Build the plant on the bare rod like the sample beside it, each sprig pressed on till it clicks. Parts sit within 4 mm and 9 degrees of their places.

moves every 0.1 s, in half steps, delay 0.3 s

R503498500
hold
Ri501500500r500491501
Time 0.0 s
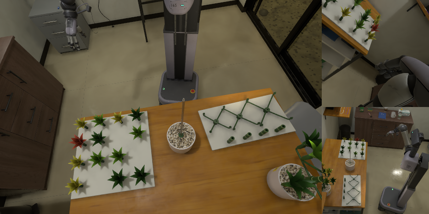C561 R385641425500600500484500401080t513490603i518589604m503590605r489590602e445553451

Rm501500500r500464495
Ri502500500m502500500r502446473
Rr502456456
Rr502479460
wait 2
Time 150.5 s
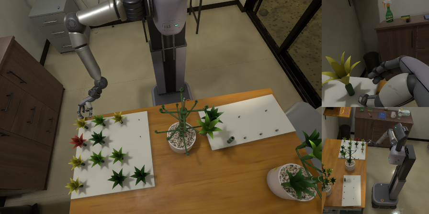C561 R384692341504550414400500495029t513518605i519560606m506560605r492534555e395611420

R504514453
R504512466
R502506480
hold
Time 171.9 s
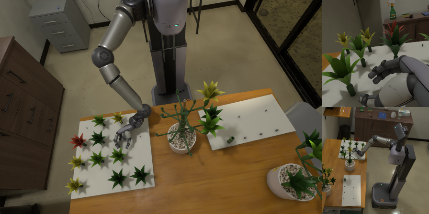C561 R440692299491551414401500510029t512519604i520560605m505560605r492534555e432622375

R496518452
R496518452
R496516460
R498510468
R499506483
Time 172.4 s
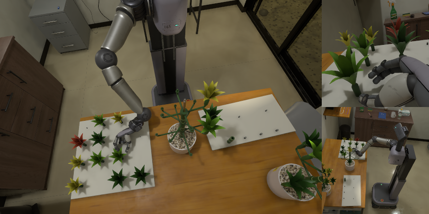C561 R439694293490550414401500511029t512519604i520560605m505560605r492534555e437625373

hold
hold
Rt500504500i500497500m500495500
Rt500505500i500496500
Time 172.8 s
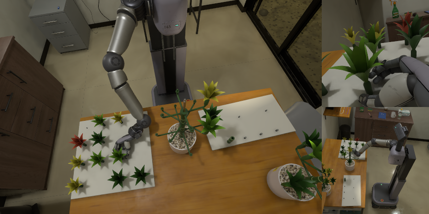C561 R439696287490550414401500511029t512519604i520560605m505560605r492534555e441628372

Rt500505500m500495500
Rt500504500i500496500m500495500
Rt500504500i500496500m500495500
Ri500496500m500495500
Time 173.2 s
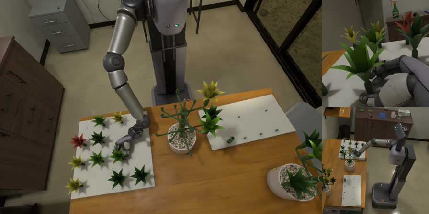C561 R438697287490550414401500511022t513522604i520557605m505556605r492534555e441628372

Rt500504500i500496500m500494500
Rt500504500i500496500m500494500
Rt500504500i500496500m500499499
Rt500499500i500495500m500500499
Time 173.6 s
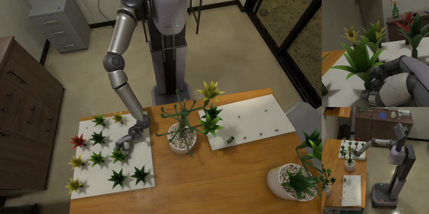C561 R438697287490550414401500511013t513526604i520553605m505551606r492534555e441628372

Rt500502499i499500500m500497499
Rt500507498i499498499m500494498r500500499
Rt501512496i499497498m499492497r500500497
Rt501511497i499496498m499493497
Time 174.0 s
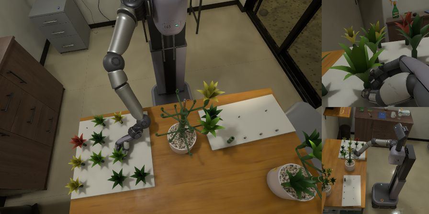C561 R438697287490550414401500511010t513527605i521549606m506550606r492534555e441628372

R503496500
R503484500r500500498
R503470500r500500498
R501458502r500500498
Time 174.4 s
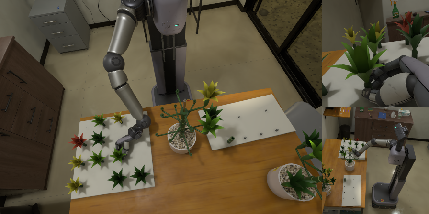C561 R438697287490550414401500511007t513529604i520550605m505548606r492534553e441628372

R501456502
R501468502r500500498
hold
R501494502
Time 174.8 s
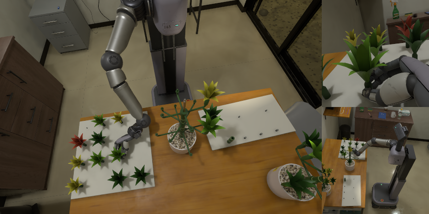C561 R439692287490550414401500511007t513529604i519550605m505548606r492534551e439624372

Rt500509497r500501498
hold
R502494503
R509480508500498500500
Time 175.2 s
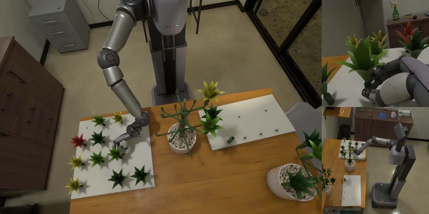C561 R438689287490550414401500511006t513529604i519549605m505548605r492535548e438622372

R520460515500496500500t499509497r500501499
R533434525500492500500
R546414535500490500500
R555398544500488500500e456444515
R560392547500488500500
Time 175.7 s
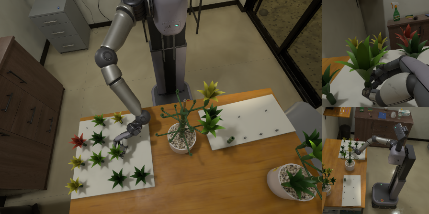C561 R440685289491550414400500510006t513530604i519549605m505548605r492535547e436620372

R563390547500488500500
R566390548500486503500
R567390549500486503500
R565390551500486503500
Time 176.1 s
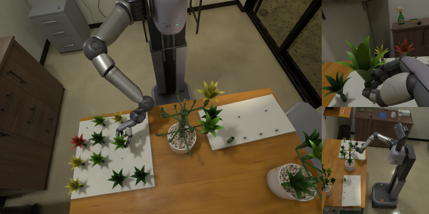C561 R451666297498550414400500502006t513530604i519549605m505548605r492536547e427608375

R565390551501486502500
R565392551501486502500e495458509
R567392549501486502500
R567394549501486502500
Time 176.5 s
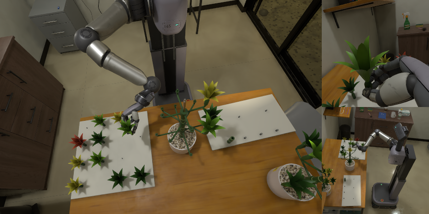C561 R463647306505551414400499493006t513530604i519549605m505548605r492536547e424599377

R568392551500486503500
R571394551501484504500
R575398553501482504500e528432503
R579404552501482502500e540412509
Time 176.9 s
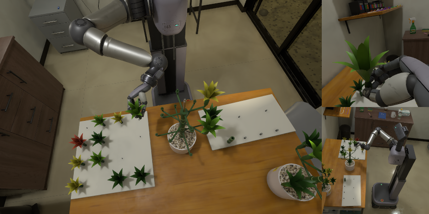C561 R473630313511551415401498486006t513530604i519549605m505548605r492536547e424593378

R587416556501480502500e554396516
R595430563501480502500e564392523
R603454564500476503500e574402523
R607480561500474503500e582420520
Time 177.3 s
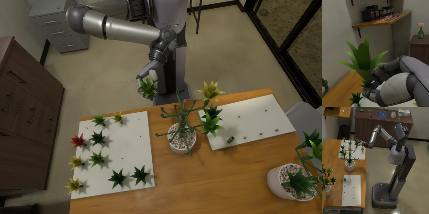C561 R488611323521552417404496474006t513530604i519549605m505548605r492536547e431577379

R600514546501474504500e580446508
R587540526502474503500e569480494
R566566497502476503500
R549578474501478502500
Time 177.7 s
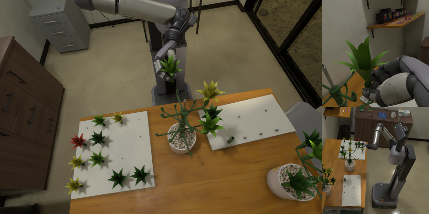C561 R506606334532553421409494460006t513530604i519549605m505548605r492536547e445562383

R531572465501484502500
R519554470500488500500
R511528481
Rt498508497m500495498
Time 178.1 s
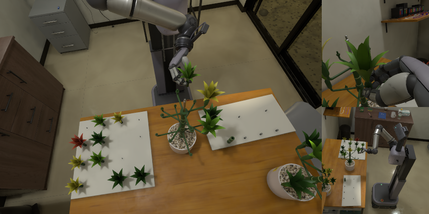C561 R516618332541554426415493448006t513530604i519549605m505548605r492536547e453565378

hold
hold
R509502495
R519506488500500503500
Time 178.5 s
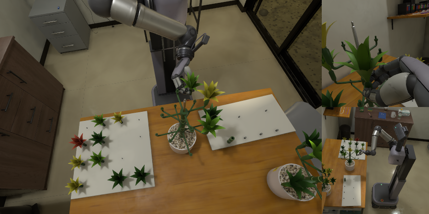C561 R518622329543554427416494446006t512530604i519549604m505548606r492536547e454567377

R523510484
R524510486
R518510491
R512508493
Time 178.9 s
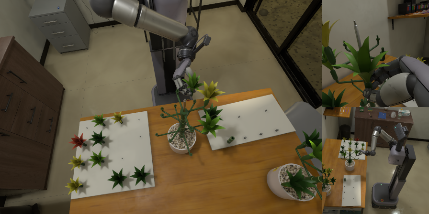C561 R520623327542554427416493446006t511530604i519549604m505548606r492536547e456568376

R506506498t501509498
hold
hold
hold
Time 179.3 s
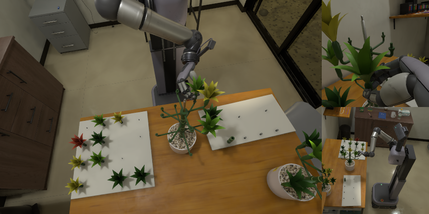C561 R522625326542554427416493446007t511529604i519549604m505548606r492536547e459569375

R503502500
R503506500
R503510500
R501510502
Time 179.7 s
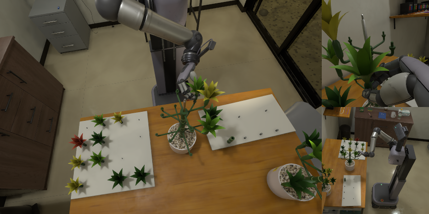C561 R522625326542554427416493446007t512528605i519549604m505548606r492536547e459569375

R501510502
R501510502500500503500t500511497
R501512502
R501510502
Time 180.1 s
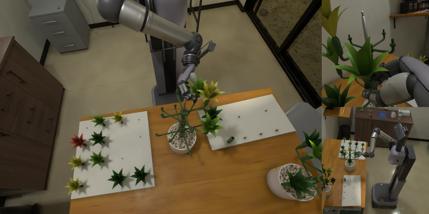C561 R522627325542554427416493446008t512528605i519549604m505548606r492536547e460570374

R501508502500500500500
hold
hold
hold
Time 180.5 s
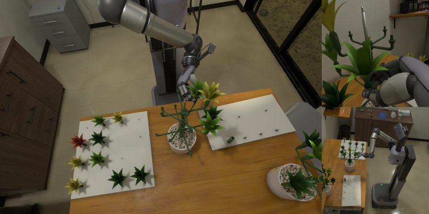C561 R522629325542555427416492446007t512529605i519549605m505548606r492536547e461571374

R504508505t501513495i500496499m499493497
R507518505t502519493i499493498m499490496
R507524505t502520492i499492498m499489495
R507524502t501519492i499491497
R506524501
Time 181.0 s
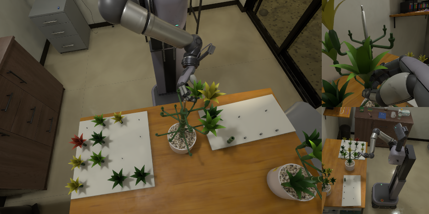C561 R522630326542555427416492446007t512529604i520550605m505548606r492536547e462571373

R506526501
R506526498
R506518498t497517493m500487494
Rt499518493
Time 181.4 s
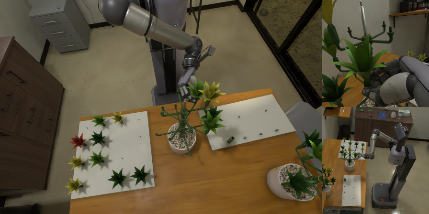C561 R523632326542554427416492446006t515531604i521550605m504549606r492536547e463573372

hold
Ri497490497
hold
hold
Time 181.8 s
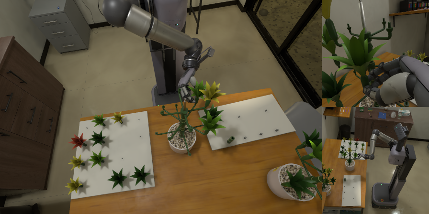C561 R523635326542554427416492446000t514540601i520547604m505541603r492536547e464574372

R500496503t499495504i500498501m501501502r500498509
R500496503
Rt499497503i500496501
R500498503t499501500i499497499m500498500r500500502
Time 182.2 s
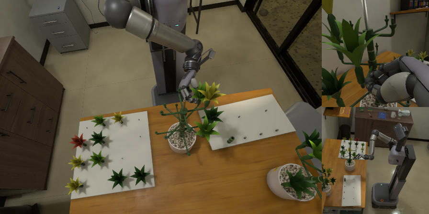C561 R524635326542555427416492446000t514541601i519546605m505541603r492536547e464574372

Rt499502499i499496498m500498499r500501498
Rr500500498
Rt499502499i500496499r500500498
hold
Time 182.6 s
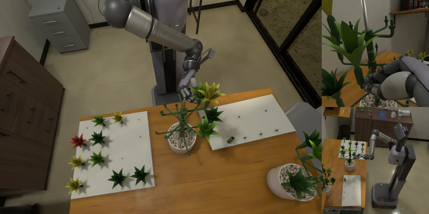C561 R523635326542555427416492446000t514538604i520545606m505541605r492534555e464574372

Rt499497500i500501500m500504500r500500501
Rt499491501i500505500m500509501r500500502
Rt499488501i500508500m500511501
Rt499491501i499506500r500500502
Rm500504500
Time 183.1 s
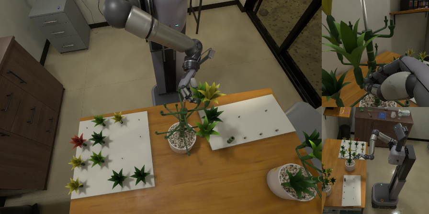C561 R523635326542555427416492446000t514537604i521545606m505543605r492534553e464574372

hold
Rt500499500
R496496508t500493500i500506500m500506500
R489490521t500491500i500508500m500508500
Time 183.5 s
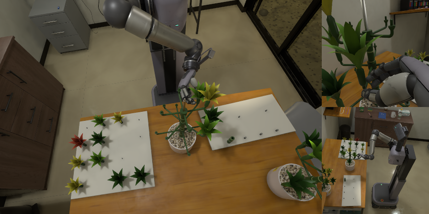C561 R523635326542555427416492446012t513527605i520552606m506552606r492534556e464574372

R477480539
R463470557499502496500t500496500
R458460556500500490500
R461454538500490487500
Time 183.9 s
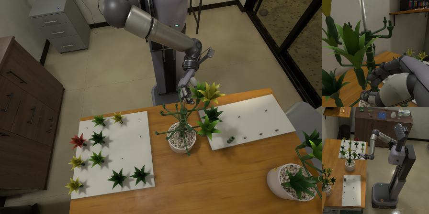C561 R522634328542555427416492446024t513521605i519558606m506558606r492534556e462572373

R475458510502484486500
R494474482500482490500
R507492474499486493500
R511500479
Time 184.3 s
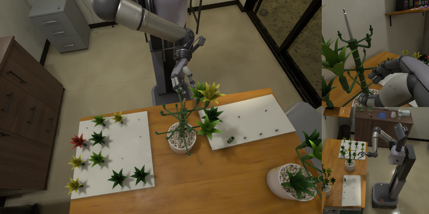C561 R515627336547552429418496444029t513518605i519560606m506560606r492534556e451568377

hold
hold
hold
hold
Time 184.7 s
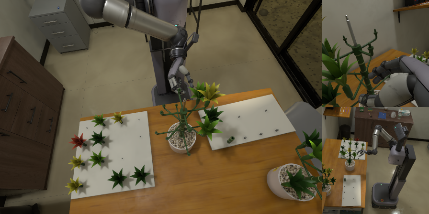C561 R516625332554550432422500437029t513518605i519560606m506560606r492534556e447568377

hold
R504500499
R504502499
hold
hold
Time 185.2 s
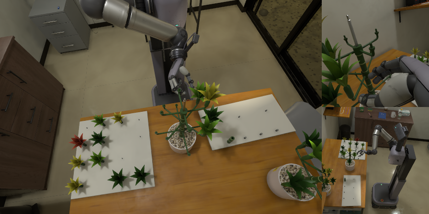C561 R516625332554550432422500437029t513518605i519560606m506560606r492534556e447568377

hold
R516504488
R529508475
R537512466
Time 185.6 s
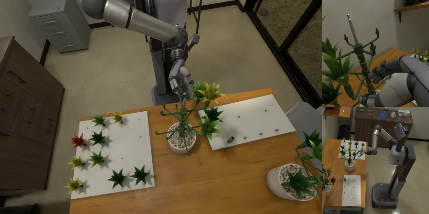C561 R516626332554550432422500437029t513518605i519560606m506560606r492534556e448568377

R537514466
R531512471
R523510477
R513506487
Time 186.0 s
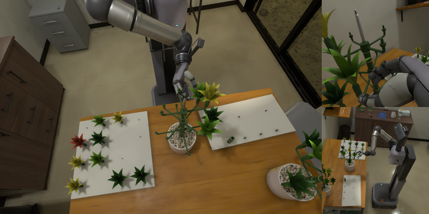C561 R521628327554550432422500437029t513518605i519560606m506560606r492534556e453570375

hold
hold
Rt500506500i500494500m500495500
Rt500507500m500494500
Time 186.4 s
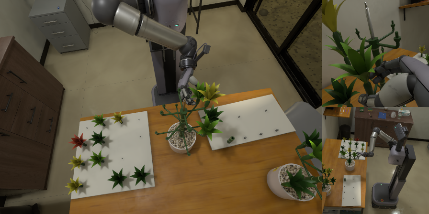C561 R524629324554550432422500438029t513518605i519560606m506560606r492534556e456572374

Ri500493500m500494500
Rt500505500i500493500m500494500
Rt500505500i500493500m500494500
Rt500505500i500493500m500494500
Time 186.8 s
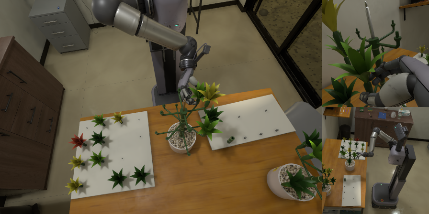C561 R524629324554550432422500437019t513523605i520555606m506556606r492534556e456572373

Rt500505500i500494500m500494500
Rt500500499i500498499m500494499
Rt500506498i499495498m500498498r500500499
Rt501511496i499493497m499497497r500500498
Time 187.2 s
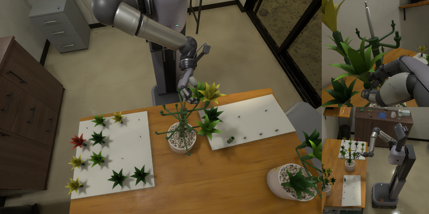C561 R524629324554550432422500437009t513527605i520549607m506550606r492534556e456572373

Rt501514496i499493497m499496497r500500497
Rt501513496
Rt501512497r500500498
Rt501511497i498492498r500500498
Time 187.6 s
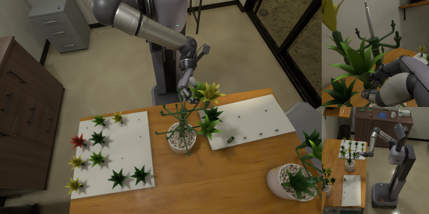C561 R524629324554550432422500437007t513528605i521548606m505548605r492534554e456572373

hold
Rr500500498
Rt501513496i498491497m500495498r500500498
R498502507t502520493i497488495m500492497r500500498
R494506512t502521492i497487495r500500498
R496512514m499491496r500501498
R499516508
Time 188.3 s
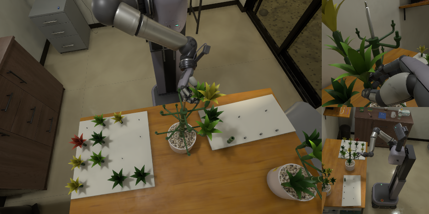C561 R524629324554550432422500437007t513528605i520548606m505548605r492534550e456572373

R504520505
R507524502
R507524502t504521492r499501499
R507526502
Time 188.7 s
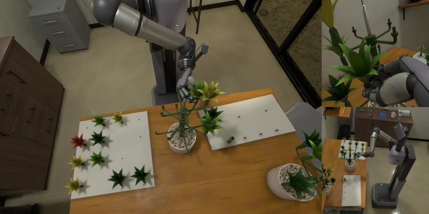C561 R523631325554549432422500437006t512529605i520547606m505548605r492535548e456572373

hold
R506520498
hold
hold
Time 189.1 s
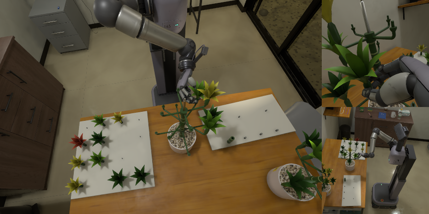C561 R524632326554549432422499438006t513529605i521547606m505549606r491536547e457573372

hold
R499496496
R495478494t501515494i497490496m500491496
R495476494t500505499i499496499m500497499
Rt501499500i500501500m500501500
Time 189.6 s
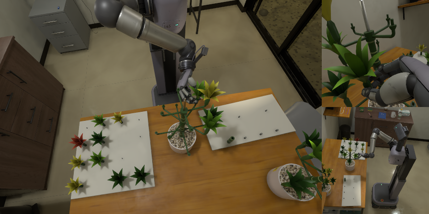C561 R523633326554549432422499438006t514529605i521548606m505550606r491536547e457573372

Rt501498500i500502500m500504500
Rt501498499i500503499m500505500
R501498502t500497499i500504499m500505500
Rt500496500i500507499r500499504
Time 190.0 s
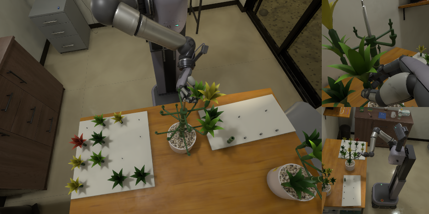C561 R523630325554550432422500437010t513527605i521549607m505550606r491536547e455572374

Rt499498500i500504500m500501500r501498505
R501498504t499497500i500505500m500503500r501498506
R493492513t499492500i500508500m500509500r500499505
R484490525
